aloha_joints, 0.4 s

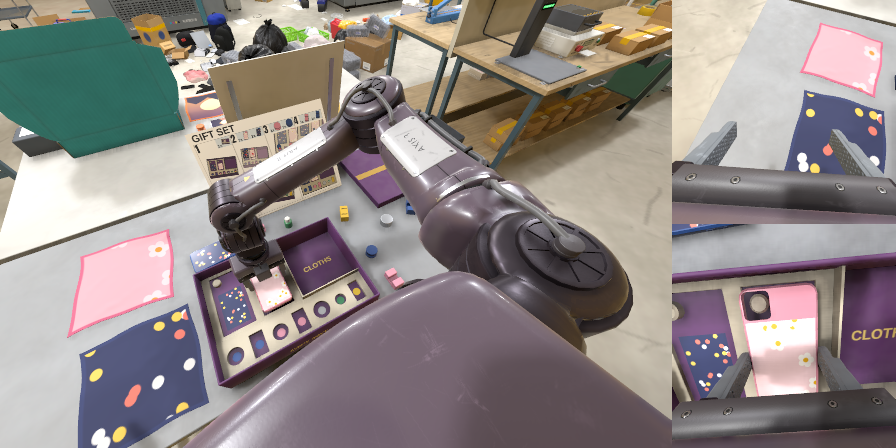R joints 89 27 -113 98 -66 -4 -8, 442 -99 62, 0 0 -100, -21 -98 0, 77. L joints 1 -1 27 134 67 -107 -88, 411 403 217, 64 0 -77, 0 -100 0, 110. Torso joints 796. Base. Head -41 53. Camera 111 -48 679, 45 -40 -80, -66 -75 0
[0.011, -0.024, 0.469, 2.334, 1.161, -1.869, -1.528, 1.00, 1.548, 0.466, -1.981, 1.706, -1.156, -0.074, -0.135, 0.70, 0.796, 0.000, 0.000, 0.000, -0.718, 0.927]

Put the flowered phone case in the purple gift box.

[0.011, -0.024, 0.469, 2.334, 1.161, -1.869, -1.528, 1.00, 1.535, 0.461, -1.987, 1.693, -1.143, -0.082, -0.142, 0.67, 0.796, 0.000, 0.000, 0.000, -0.718, 0.927]
